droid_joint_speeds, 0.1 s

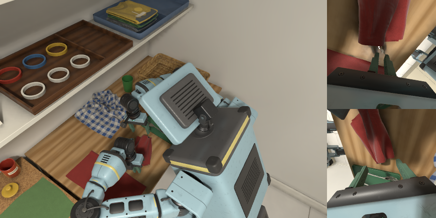R joints 136 7 -96 83 116 -95 -30, 461 10 890, -26 -8 -96, 93 26 -27, 80. L joints 125 51 -92 129 104 -86 8, 354 177 824, -25 -9 -96, -91 -33 26, 16. Torso joints 298. Base. Camera 11 573 1867, 33 -58 -74, -83 -56 7

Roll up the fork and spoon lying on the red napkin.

[0.00, 0.00, 0.00, 0.00, 0.00, 0.00, 0.00, 0.27, -0.01, -0.06, 0.01, -0.03, 0.00, 0.01, 0.03, 0.87, 0.000, 0.000, 0.000, 0.00]
